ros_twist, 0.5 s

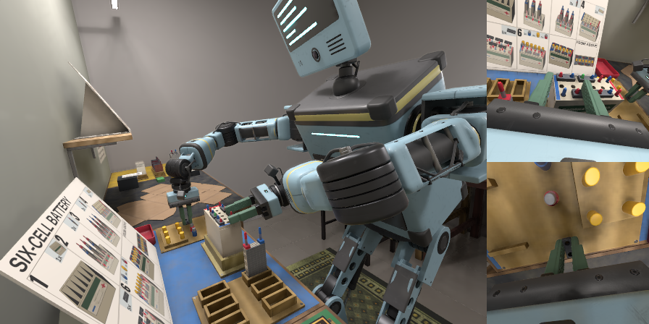R 539 -366 16, 0 0 -100, 100 -1 0, 13. L 473 -53 144, 94 -25 -22, -25 -97 3, 50. Base. Camera 674 485 408, -41 -88 -22, -89 44 -10

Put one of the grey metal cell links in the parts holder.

right_twist: {linear: {x: 0.000, y: 0.000, z: 0.007}, angular: {x: 0.00, y: 0.00, z: 0.00}}
right_gripper: {position: 0.028}
left_twist: {linear: {x: 0.000, y: 0.000, z: 0.000}, angular: {x: 0.00, y: 0.00, z: 0.00}}
left_gripper: {position: 0.050}
cmd_vel: {linear: {x: 0.000, y: 0.000}, angular: {z: 0.000}}
